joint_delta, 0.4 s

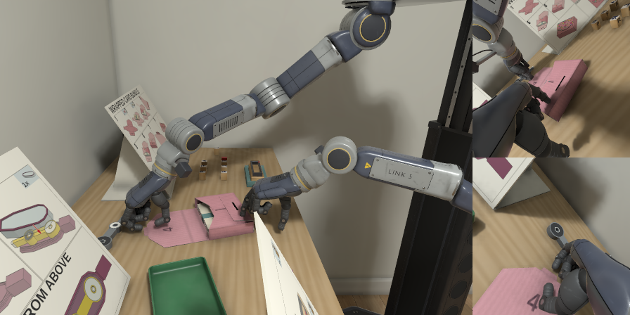R joints 19 53 -66 44 33 -49 30, 661 -163 7, -9 0 -100, 100 0 -9, 14, tips 17 26 106, 17 68 108, 6 43 75, -10 40 67, -22 39 60. L joints -30 2 -11 95 -4 -49 6, 410 -78 37, 15 -11 -98, -79 58 -19, 54, tips 15 0 125, 15 -94 126, 6 -44 74, -10 -40 66, -21 -39 59. Torso joints 644. Base. Camera 702 508 430, -33 -88 -35, -94 35 2

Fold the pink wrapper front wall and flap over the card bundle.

R492500502489493503515499t500500500i500500500m500500500r500501499l500500500 L499502499495501494500498t500500500i500504501m500500499r500500500l500500500
